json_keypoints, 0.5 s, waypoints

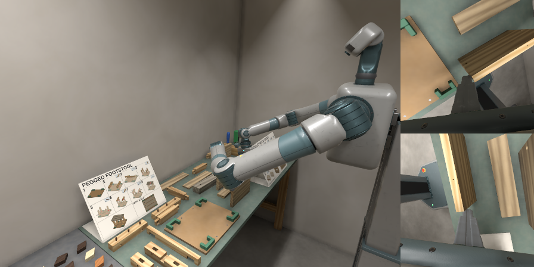R 567 -194 129, -27 12 -95, 89 -36 -30, 0. L 560 54 133, -27 -21 -94, -30 -91 29, 0. Base. Camera 27 1078 823, 57 -77 -31, -80 -60 1
{"right": {"points": [599.6, -208.7, 243.1, 558.1, -190.5, 131.6, 575.8, -197.6, 125.6]}, "left": {"points": [592.2, 79.3, 245.8, 556.7, 44.8, 136.0, 562.8, 62.9, 130.2]}, "base": [0.0, 0.0, 0.000]}

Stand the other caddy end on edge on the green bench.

{"right": {"points": [599.6, -216.0, 250.3, 558.4, -195.6, 139.1, 576.1, -202.7, 133.0]}, "left": {"points": [590.5, 87.8, 251.2, 554.7, 52.1, 141.9, 560.9, 70.3, 135.8]}, "base": [0.1, -0.1, 0.000]}
